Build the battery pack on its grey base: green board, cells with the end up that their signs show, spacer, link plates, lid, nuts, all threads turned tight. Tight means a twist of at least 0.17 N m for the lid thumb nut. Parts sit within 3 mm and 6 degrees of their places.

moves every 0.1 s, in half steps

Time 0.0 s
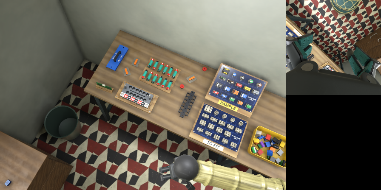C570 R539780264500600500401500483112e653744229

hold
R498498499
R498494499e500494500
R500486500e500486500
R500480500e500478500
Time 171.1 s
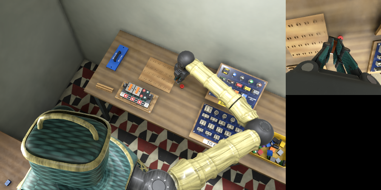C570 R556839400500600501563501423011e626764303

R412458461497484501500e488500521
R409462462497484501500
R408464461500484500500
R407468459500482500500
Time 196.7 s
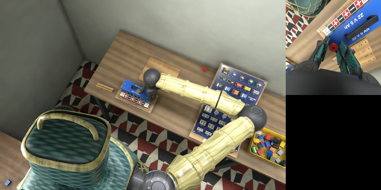C570 R514836374500600501474499597033e619758317

R500500500498398499500e498476510
R499498502498398499500
R498500499500396500500e498476508
R498498499500396500500
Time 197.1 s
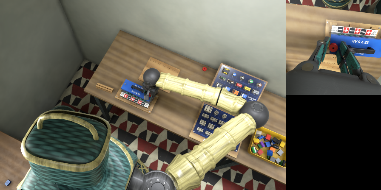C570 R514836374500600500414500552033e619752319

R498500499500396500500e499480506
R499498502500396500500
R500500500498396499500e498476508
R500498500500396500500
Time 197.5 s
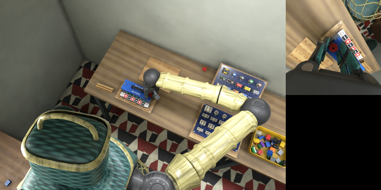C570 R514836374500600500403500477033e618747321

R498500499500398500467e497478507
R500498500500428500500
hold
R500500500500528500500
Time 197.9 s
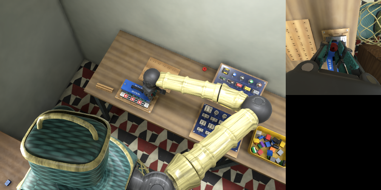C570 R514836374500600500426500432021e618743322

R500500500500576500500e503522493
R500500500500600500500
R500500500500606500500e505530489
R500500500500608500500
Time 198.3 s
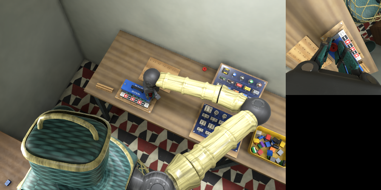C570 R514836374500600500400500492021e618748321

R500500500500606500500e505526489
R500500500500606500500
R498500499500606500500e502530490
R498500499500606500500
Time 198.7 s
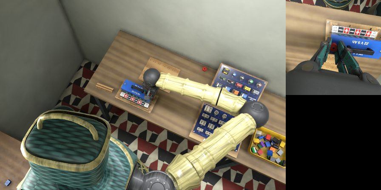C570 R514836374500600500424500565021e619754319

R498500499500606500500e502528490
R498500499500606500500
R498500499502606501500e501530487
R498500499502604501500
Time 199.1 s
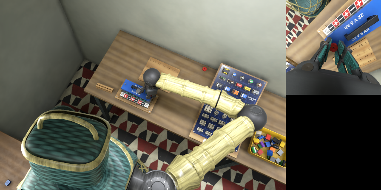C570 R514836374500600500484500599021e619759317

R500500500500606500500e499532488
R500500500500608500500
R500500500502606501500e499530488
R500500500500606500500
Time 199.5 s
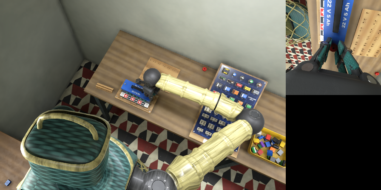C570 R514836374500600500559500581021e619766315

R500500500500606500500e496532489
R498500499501606498500
R498502499501606498500e496534489
R498502499500606500500
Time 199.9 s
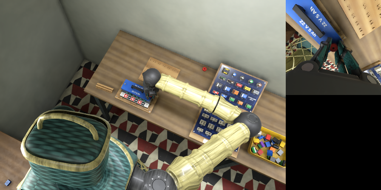C570 R514836374500600500600500505021e618772312

R500502500500606500500e494534489
R500502500500606500500
R500502500501606498500e492536488
R500502500501606498500
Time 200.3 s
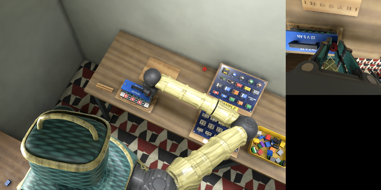C570 R514836374499600500580500440021e617779310

R500502500500606500500e491536487
R500502500500606500500
R500502500500586500500e491530491
R500502500500544500500
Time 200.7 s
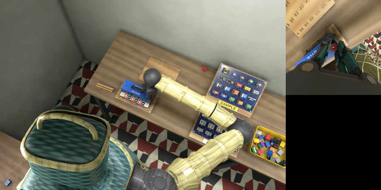C570 R514836374500600500509500400021e615786308

hold
hold
R500502500500498500512
R500502500500494500500
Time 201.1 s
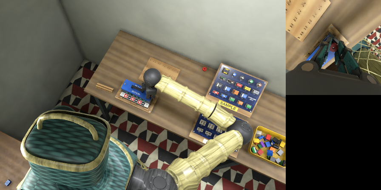C570 R514836374500600500503500400022e615787307

R498500499501482498500
R498498499501466498500
R498498499500438500500e506482505
R500500500500412500500
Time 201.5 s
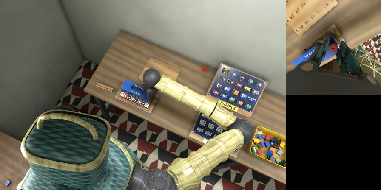C570 R514836374500600500522500402033e615784308

R500500500500400500500e508468511
R500498500500396500500
R498500499499396502500e507470508
R499498502500396500500
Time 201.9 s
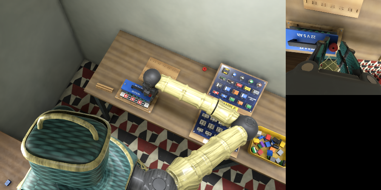C570 R514836374500600501582500443033e617777311

R500500500500396500500e504470511
R500500500498396499500
R500500500498396499500e504472511
R500498500500398500500
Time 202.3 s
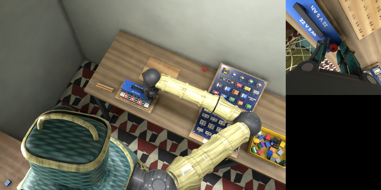C570 R514837374500600500598500518033e618770313

R498500499500398500500e503474508
R499498502500396500500
R498500499498396499500e503476508
R500498500500396500500
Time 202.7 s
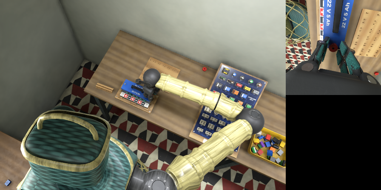C570 R514836374500600500550499587033e619764315

R500500500499396502500e504472506
R500498500500396500500
R498500499498398499500e499476511
R497498501498398499500
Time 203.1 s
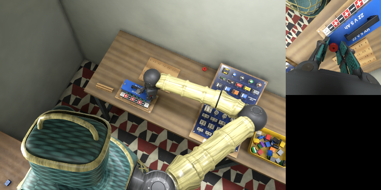C570 R514836374500600500475500597033e619758317

R500500500500398500500e498476508
R500498500500396500500
R498500499500396500500e498476508
R499498502500396500500
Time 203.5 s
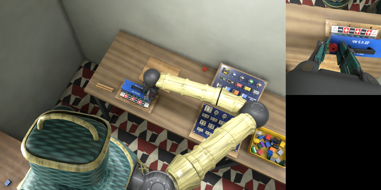C570 R514836374500600500420500560033e619752319

R498500499500396500500e499478506
R500498500500398500500
R501500498498396499500e496478509
R499498502500396500500
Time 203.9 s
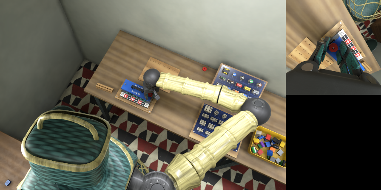C570 R514836374500600500401500487033e618747321

R498500499500398500467e497480507
R500498500500430500500
R500500500
R500500500500528500500
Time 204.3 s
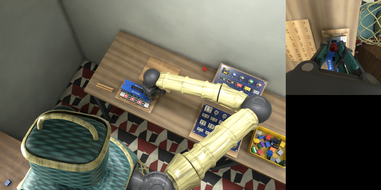C570 R514836374500600500426500432021e618743322

R500500500500576500500e500518496
R500500500500600500500e502528492
R500500500500604500500
R500500500500606500500e505528489
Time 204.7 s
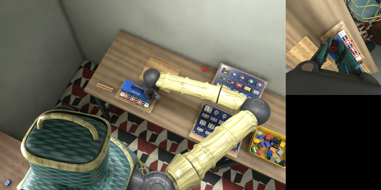C570 R514836374500600500400500491021e618748321

R500500500500606500500
R500500500500606500500e502528490
R500500500500608500500
R498500499500606500500e502528490
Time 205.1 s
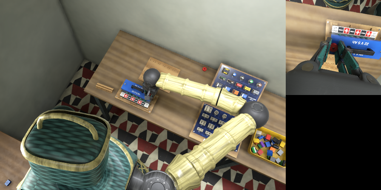C570 R514836374500600500424500565021e619753319

R498500499500606500500
R498500499500606500500e500530491
R498500499500606500500
R500500500500606500500e501530489
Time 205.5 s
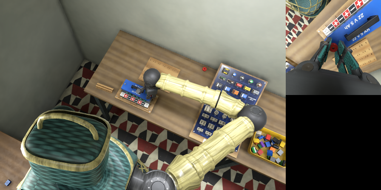C570 R514836374500600500494500600021e619759317

R500500500500606500500
R498500499500606500500e499532488
R498500499500606500500
R498500499500606500500e499532488
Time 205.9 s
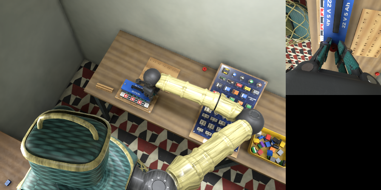C570 R514836374500600500559500581021e619766315

R500500500500606500500
R500500500501608498500e495532491
R500500500501608498500
R498500499500606500500e494534489
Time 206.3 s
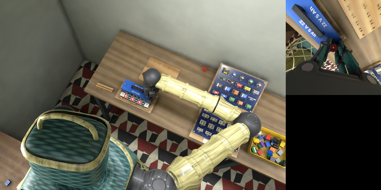C570 R514837374500600500599500514021e618772312

R498500499500604500500
R498500499501604498500e493534490
R500500500501606498500
R500500500500608500500e492536488
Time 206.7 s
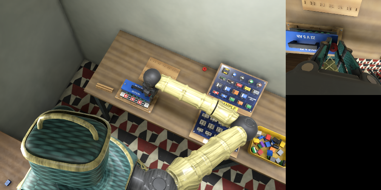C570 R514837374500600500580500440021e617779310

R500500500500608500500
R498500499500606500500e490536489
R498500499500586500500
R498500499500546500500
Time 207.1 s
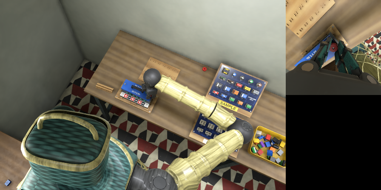C570 R514837374500600500515500401021e615786308

hold
hold
R500500500500496500512
R500500500500494500500
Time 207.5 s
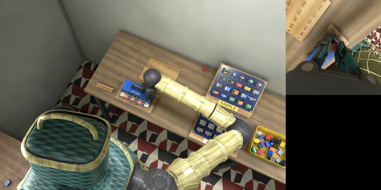C570 R514837374500600500504500400025e615786308

R498500499500484500500
R498500499500468500500e501494503
R500500500500436500500
R500500500500408500500e508468511
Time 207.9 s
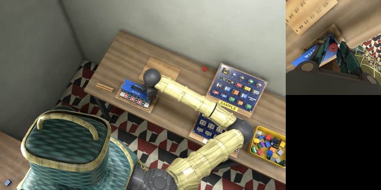C570 R514837374500600500522500402034e615784308

R500498500500396500500e508468511
R500498500500396500500
R500498500500396500500e507468510
R500498500500396500500
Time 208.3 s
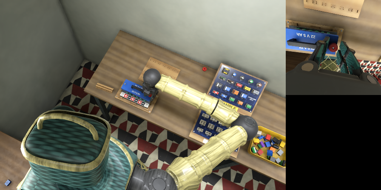C570 R514837374500600500583500445034e617777311

R498500499500396500500e507470510
R498500499500398500500
R499498502500398500500e504470511
R499498502500396500500
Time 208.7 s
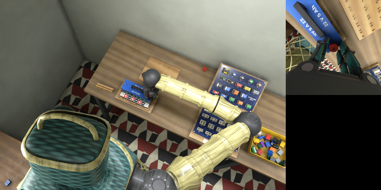C570 R514837374500600501596500529034e618770313

R498500499498396499500e502474510
R500498500498396499500
R500498500500396500500e503472508
R500498500500398500500
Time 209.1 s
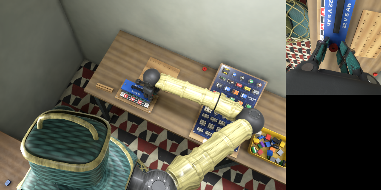C570 R514836374500600501548499588034e619764316

R500500500498398499500e500478509
R499498502500396500500
R498500499499396502500e501474507
R500498500500396500500
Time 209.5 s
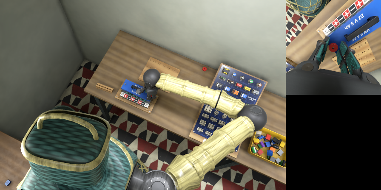C570 R514837374500600501482499598034e619758317

R500500500498398499500e498478510
R500498500498396499500
R498500499500396500500e498474508
R497498501500396500500
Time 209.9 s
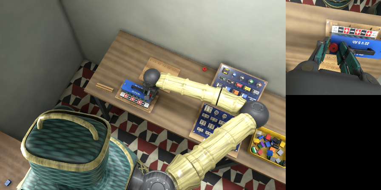C570 R514836374500600500413500550034e619752319

R498500499500398500500e498476508
R500498500500398500500
R500500500500396500500e497480507
R499498502500394500500
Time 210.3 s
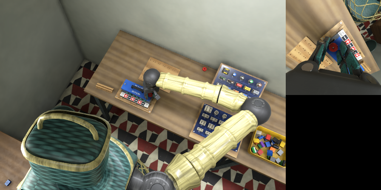C570 R514836374500600501403500474034e618746321

R500500500498400499466e497482507
R500498500500434500500
R498500499500480500500
R500500500500534500500
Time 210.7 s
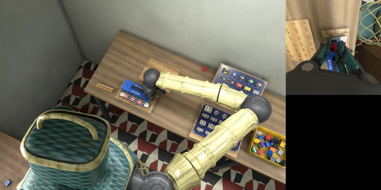C570 R514836374500600500426500432022e617744322

R500500500500578500500e503516495
R500500500500602500500
R500500500500606500500e502528492
R500500500500606500500
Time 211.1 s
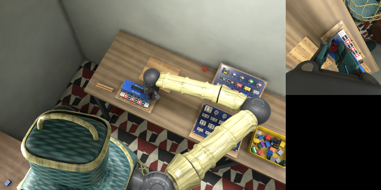C570 R514836374500600500400500494022e618748321

R500500500500606500500e502530490
R498500499500606500500
R498500499500606500500e502528490
R500500500500606500500
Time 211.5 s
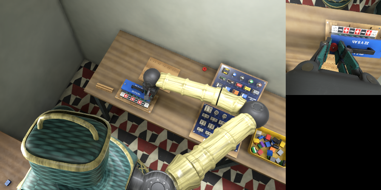C570 R514836374500600500426500567022e619754319

R498500499500606500500e500530491
R498500499500606500500
R500500500500606500500e501530489
R500500500500606500500
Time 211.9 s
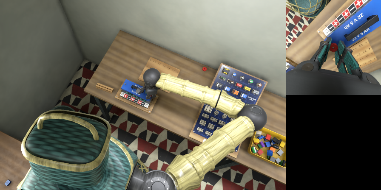C570 R514836374500600500495500600022e619759317

R500500500500606500500e501530487
R500500500500606500500
R498500499500606500500e498530490
R498500499500608500500
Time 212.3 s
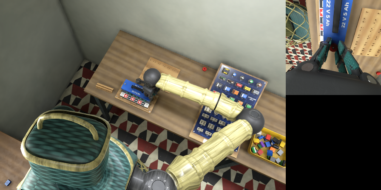C570 R514836374500600500568500573022e619765315

R498500499500606500500e496534489
R500500500501606498500
R500500500501606498500e496534489
R498500499500606500500
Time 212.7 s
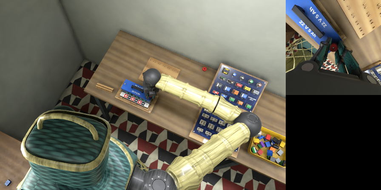C570 R514836374500600500600500503022e618772312

R498502499500606500500e494534489
R498502499500606500500
R498502499500606500500e492534488
R498502499500606500500
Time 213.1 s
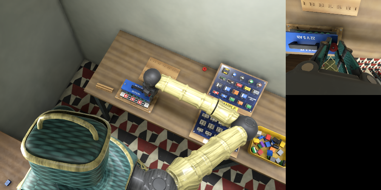C570 R514836374500600500572500431022e617779310

R498502499500606500500e491538487
R498502499500606500500
R498502499500582500500e492530489
R498502499500540500500
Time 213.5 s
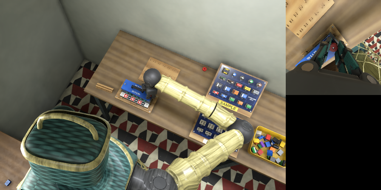C570 R514836374500600500507500400022e615786308

R498502499500510500500
hold
hold
R498502499500498500511
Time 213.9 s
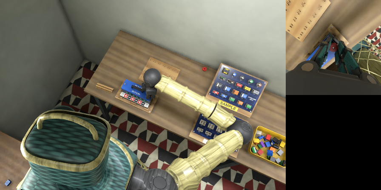C570 R514836374500600500503500400022e615786307

R498502499500494500500
R500500500501482498500
R500498500501466498500
R498498499500438500500e506482507
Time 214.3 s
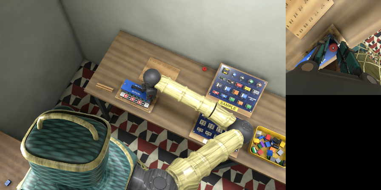C570 R514837374500600500516500401033e615785308

R500500500499410502500
R500500500500396500500e508468511
R499498502500394500500
R498500499500392500500e506468511
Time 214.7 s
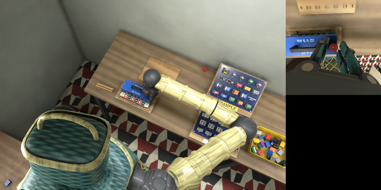C570 R514837374500600500571500430033e617778311

R500498500500394500500
R500498500500394500500e505470509
R500498500498394499500
R498500499498394499500e504472511
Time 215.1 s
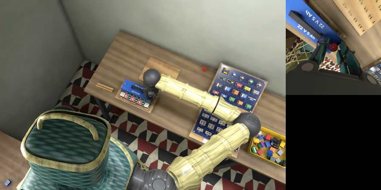C570 R514837374500600500599500512033e618771313

R499500502500394500500
R500500500499394502500e506470507
R500498500499394502500e503472508
R498500499500392500500
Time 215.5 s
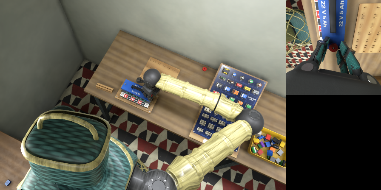C570 R514837374500600500569500572033e619765315

R500500500500394500500e499472511
R500498500500394500500
R500498500500394500500e498474510
R500498500500394500500
